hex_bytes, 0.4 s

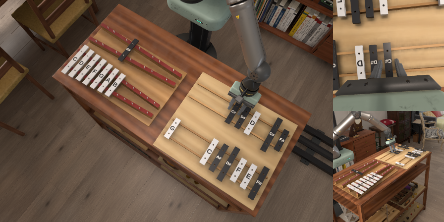R 259 1041 374, -19 94 -28, -83 0 55, 35. Base. Camera 1942, -2 94 33, 100 2 0

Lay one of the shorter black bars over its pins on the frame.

8058078AA800800800AED800800800
